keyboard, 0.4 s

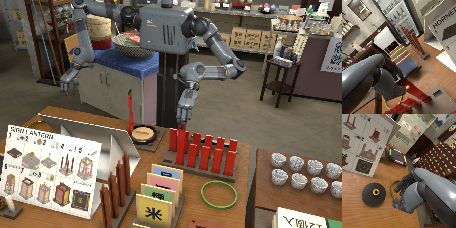R -519 730 1402, 0 100 0, -66 0 -75, 17, tips 17 30 123, 25 63 125, 6 63 125, -13 40 67. L 74 665 1059, -2 100 -6, 27 6 96, 22, tips 17 -28 123, 25 -66 125, 6 -66 124, -13 -40 67. Base. Camera 938, 2 51 86, 100 -4 0

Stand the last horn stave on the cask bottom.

L> x9 thumb 0 -5 0 index 0 4 0 middle 0 6 0
